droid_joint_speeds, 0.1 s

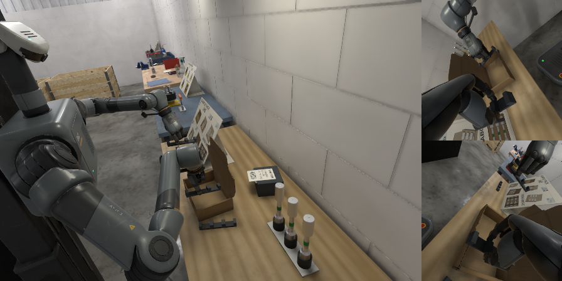R joints 31 47 -55 125 48 -68 -5, 446 -37 940, 7 -17 -98, 27 95 -15, 9, tips 17 29 123, 25 65 125, 6 45 66, -14 43 58. L joints 8 76 -14 134 80 -68 -38, 458 250 1031, 20 24 -95, -17 96 21, 9, tips 17 -29 124, 25 -66 125, 6 -44 66, -13 -43 59. Torso joints 748. Base. Camera 273 -745 1548, 30 83 -48, 91 -40 -13

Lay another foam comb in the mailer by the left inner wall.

[-0.01, -0.04, -0.04, -0.13, -0.02, 0.09, -0.07, 1.00, -0.012, -0.001, 0.001, 0.001, -0.011, -0.007, 0.000, 0.000, 0.000, 0.000, 0.000, 0.000, 0.00, 0.00, 0.00, 0.00, 0.00, 0.00, 0.00, 1.00, 0.000, 0.000, 0.000, 0.000, 0.000, 0.000, 0.000, 0.000, 0.000, 0.000, 0.000, 0.000, 0.000, 0.000, 0.000, 0.00]
